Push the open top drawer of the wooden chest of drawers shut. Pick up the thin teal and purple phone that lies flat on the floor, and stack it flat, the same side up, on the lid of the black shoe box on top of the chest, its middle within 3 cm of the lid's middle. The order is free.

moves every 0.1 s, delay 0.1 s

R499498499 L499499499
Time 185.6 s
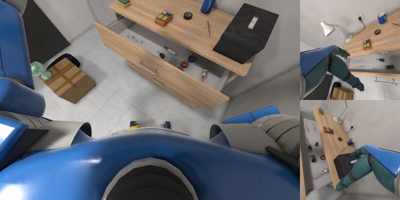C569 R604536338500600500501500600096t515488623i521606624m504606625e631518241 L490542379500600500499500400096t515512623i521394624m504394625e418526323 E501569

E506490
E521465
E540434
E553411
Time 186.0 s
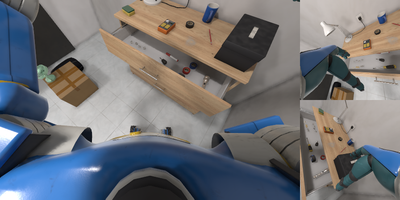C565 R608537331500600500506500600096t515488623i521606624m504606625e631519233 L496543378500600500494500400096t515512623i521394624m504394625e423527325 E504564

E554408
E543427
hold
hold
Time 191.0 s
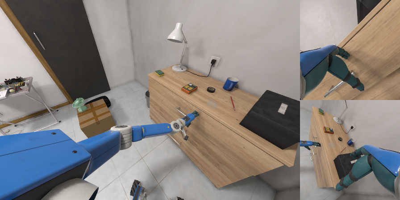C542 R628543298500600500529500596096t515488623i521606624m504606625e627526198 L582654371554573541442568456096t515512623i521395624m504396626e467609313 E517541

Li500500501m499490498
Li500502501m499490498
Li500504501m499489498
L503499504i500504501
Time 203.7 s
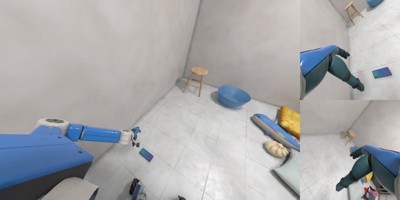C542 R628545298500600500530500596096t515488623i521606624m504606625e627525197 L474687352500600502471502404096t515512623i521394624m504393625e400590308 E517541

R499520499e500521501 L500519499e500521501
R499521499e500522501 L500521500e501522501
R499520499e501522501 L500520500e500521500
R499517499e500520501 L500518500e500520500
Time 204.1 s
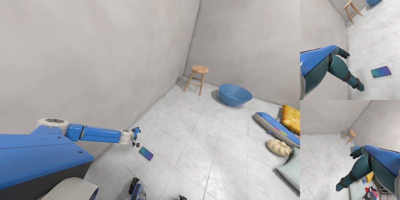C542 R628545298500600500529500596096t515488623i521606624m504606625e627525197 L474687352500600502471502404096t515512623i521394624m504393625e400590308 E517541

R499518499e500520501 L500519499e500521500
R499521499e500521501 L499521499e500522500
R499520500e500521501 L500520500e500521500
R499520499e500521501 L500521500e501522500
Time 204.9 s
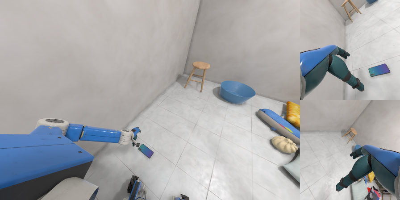C542 R628545298500600500530500596096t515488623i521606624m504606625e627525197 L474687353500600502470502404096t515512623i521394624m504393625e400590308 E517541

R499518499e500520501 L500519499e501520500
R500519499e500520501 L500519499e501520500
R499517499e500519501 L500517500e500519501
R499519499e500520501 L500520500e500521500
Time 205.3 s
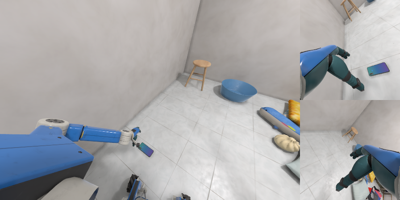C542 R628545298500600500530500596096t515488623i521606624m504606625e627525197 L474687352500600502471502404096t515512623i521394624m504393625e400590308 E517541

R499519500e500520501 L499520500e500521500
R499519500e500520501 L500519499e500521500
R500520499e500521501 L500520500e500521500
R500519499e500521501 L500519500e500521500
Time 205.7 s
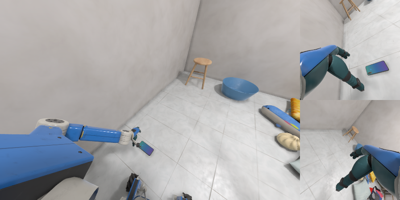C542 R628545298500600500529500596096t515488623i521606624m504606625e627525197 L474687352500600502470502404096t515512623i521394624m504393625e400590308 E517541

R500520499e500522501 L500520500e500522500
R499521499e500522501 L499520500e500522500
R499521499e500522501 L499521499e500522500
R499519499e500521501 L500521499e500521500
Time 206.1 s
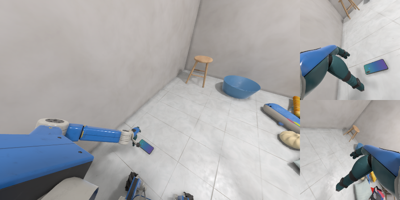C542 R628545298500600500529500596096t515488623i521606624m504606625e627525197 L474687353500600502470502404096t515512623i521394624m504393625e400590308 E517541

R499519500e500521501 L500520500e501521501
R499520500e500521501 L500520500e500522500
R500521499e500522501 L500521500e500522500
R500520499e500522500 L500520500e500522500
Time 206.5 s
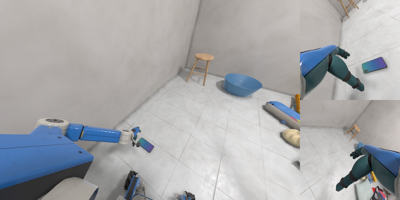C542 R628545298500600500529500596096t515488623i521606624m504606625e627524197 L474687352500600502470502404096t515512623i521394624m504393625e400590308 E517541

R499521499e500522500 L500521500e500522500
R499521499e500522501 L499521499e500522500
R499520499e500522501 L500521499e500522500
R500519500e500521501 L500519500e500521500
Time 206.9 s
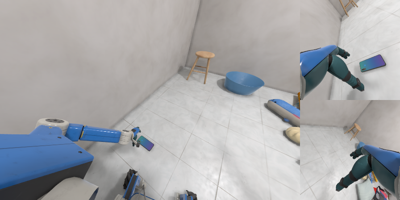C542 R628545298500600500530500596096t515488623i521606624m504606625e627525197 L474687352500600502471502404096t515512623i521394624m504393625e400590308 E517541

R499517500e501521502 L500517500e500520501
R499514499e501520503 L500514500e499517501
R499510499e500516502 L500511500e499514501
R500507499e500510501 L499508500e500510500
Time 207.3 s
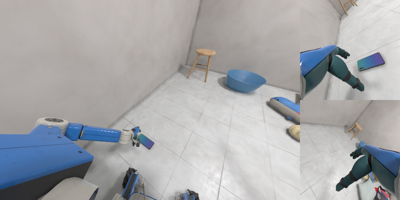C542 R628543298500600500529500596096t515488623i521606624m504606625e627525198 L474685352500600502470502404096t515512623i521394624m504393625e400589308 E517541

R500505500e500505500 L499504500e500505500
hold
hold
hold
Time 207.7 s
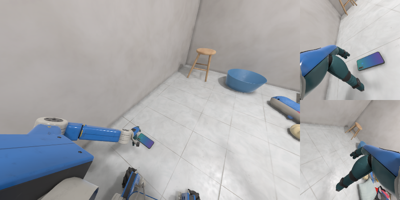C542 R628543298500600500529500596096t515488623i521606624m504606625e627525198 L474685352500600502470502404096t515512623i521394624m504393625e400590308 E517541

L503507504500506500500
R500499499 L506514508500512500500
L508517511500515500500
L508517510500515499500
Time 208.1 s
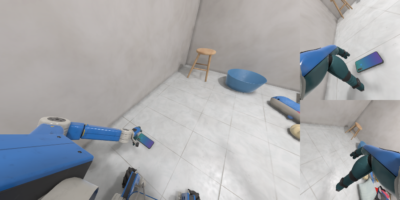C542 R628543298500600500529500596096t515488623i521606624m504606625e627525198 L475689355500600501460501408096t515512623i521394624m504393625e401591309 E517541

L507516511501515499500
L507515509501513500500
L505508507500508500500
hold
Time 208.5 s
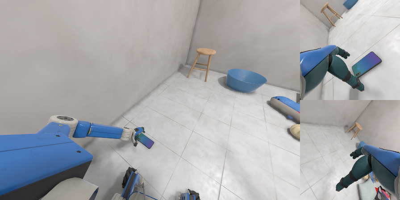C542 R628543298500600500529500596096t515488623i521606624m504606625e627526198 L479696359501600502443502418096t515512623i521394624m504393625e407592312 E517541

hold
L499499499
hold
hold
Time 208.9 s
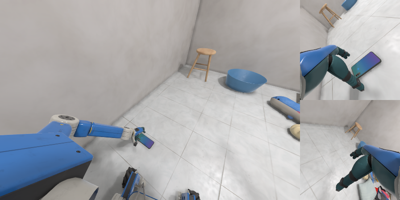C542 R628543298500600500529500596096t515488623i521606624m504606625e627526198 L479696359501600501442502419096t515512623i521394624m504393625e408592313 E517541

L500500500
hold
hold
hold
L507513505500501500500t500497501i500503501m500504500
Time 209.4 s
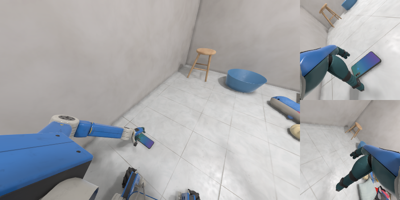C542 R628543298500600500529500596096t515488623i521606624m504606625e627526198 L479696359501600501442502419096t515512623i521394624m504393625e408593313 E517541

L516528510
L520535512m500503500
L518533512
L515531509501501500500
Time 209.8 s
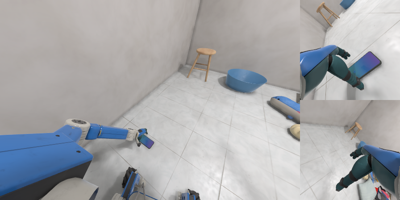C542 R628543298500600500529500596096t515488623i521606624m504606625e627526198 L485708363501600501441502419096t515510624i521397625m504397625e417600313 E517541

L510528506
L505526503
L501523501
L500518500
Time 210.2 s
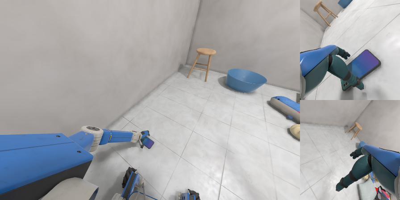C542 R628543298500600500529500596096t515488623i521606624m504606625e627526198 L489720366501600501440502420096t515509624i521397625m504397625e430610311 E517541

L500512500
L500507499
hold
hold
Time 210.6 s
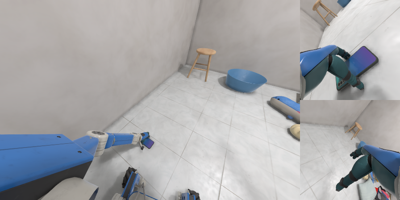C542 R628543298500600500529500596096t515488623i521606624m504606625e627526198 L488725366501600502440502420096t515510624i521397625m504397625e436614308 E517541

L500501500
L500503500
hold
hold
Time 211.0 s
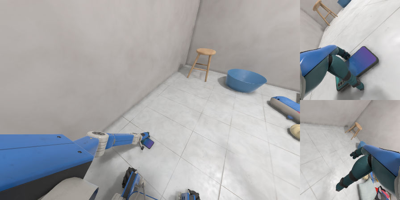C542 R628543298500600500529500596096t515488623i521606624m504606625e627526198 L489725366501600502440503420096t515511623i521397625m504398625e437615307 E517541

L499499499t500495501i500506500m500506501
L499497499
L499497499t500493501i500505500
L500497500t500494500i500505500m500505500
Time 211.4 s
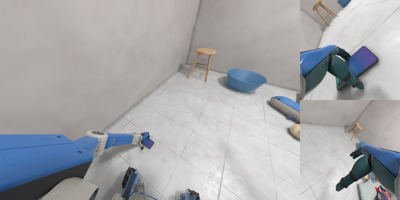C542 R628544298500600500529500596096t515488623i521606624m504606625e627525198 L488725366501600502440502420090t515507624i521403625m504402626e436614307 E517541

Lt500495500i500506500m500504500
Lt500496500m500499500
Lt500495500i500499500
Lt500495500i500498500
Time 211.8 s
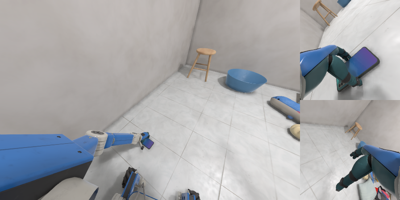C542 R628543298500600500529500596096t515488623i521606624m504606625e627525198 L488725366501600502440502420080t515501624i521408625m504405626e436614308 E517541

Lt500495500
Lt500499500
Lt500493501i500506501m500502500
Lt500485500i500511501m500505500
Lt501478500i500515501m500508500
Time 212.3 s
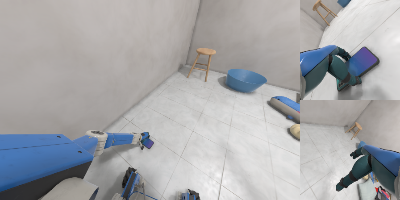C542 R628543298500600500529500596096t515488623i521606624m504606625e627526198 L488725366501600502440502420077t515497625i521407625m504403626e436614308 E517541

Lt501479499
L500499500t501479499i499516500m500506500
hold
L500498500
L500493500
L500485500
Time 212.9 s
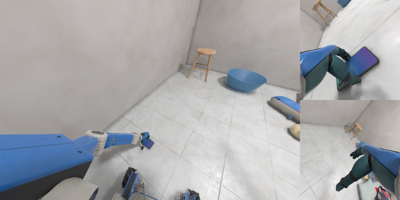C542 R628543298500600500529500596096t515488623i521606624m504606625e627526198 L488725366501600502440502420072t515494625i521408626m504407626e435614308 E517541

L500475500e480481514
L500467500
L500457500
L499451499
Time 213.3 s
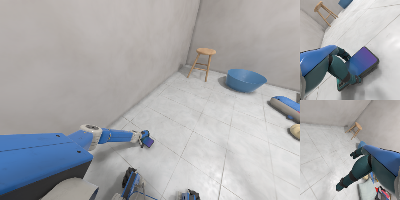C542 R628543298500600500529500596096t515488623i521606624m504606625e627525198 L489716366501600502440502420072t515495625i521408626m504407626e428607312 E517541

L497448501500499500500
L495448502499498500500
L493447503499497499500e478460512
L490445504500496499500e479459510
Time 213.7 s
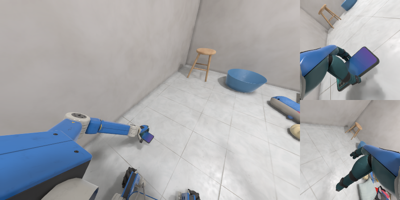C542 R628543298500600500529500596096t515488623i521606624m504606625e627526198 L487695366501600502442502419072t515495625i521408626m504407626e416592318 E517541

L489446505500495500500
L489447505500495500500
L489446505500495500500
R499498499 L488446505499495500500
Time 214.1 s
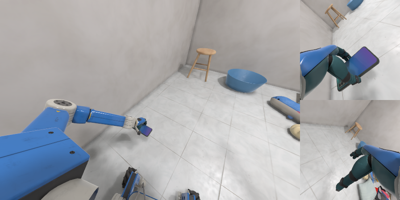C542 R628543298500600500529500596096t515488623i521606624m504606625e627525198 L483673368501600502447503415072t515495625i521408626m504407626e407576321 E517541

L488445505499495500500e485459498
L488446505500495500500e487462496
L489447505500494500500e488465494
Re500500501 L489446505500494500500e488465492
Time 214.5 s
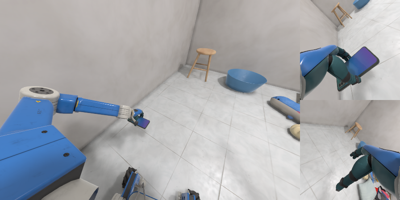C542 R628543298500600500529500596096t515488623i521606624m504606625e627526198 L478651370501600502454502411072t515495625i521408626m504407626e400560319 E517541

L489445505500495500500e489465490
L488446504500495500500
L488447504500495500500
L488447504500495500500
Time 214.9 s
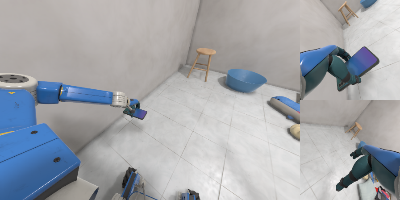C542 R628544298500600500529500596096t515488623i521606624m504606625e627525197 L473629372501600502462503408072t515495625i521408626m504407626e394546315 E517541

L489446505500495500500
L489446505500495500500
L488445505499495500500
L488446504499495500500
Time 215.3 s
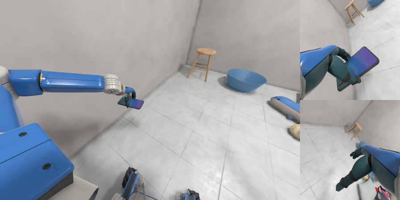C542 R628544298500600500530500596096t515488623i521606624m504606625e627525197 L469607374501600503469503405072t515495625i521408626m504407626e390536308 E517541

L488446504500495500500
L488446505500495500500
L488446505500495500500e500485492
L490450504500495500500
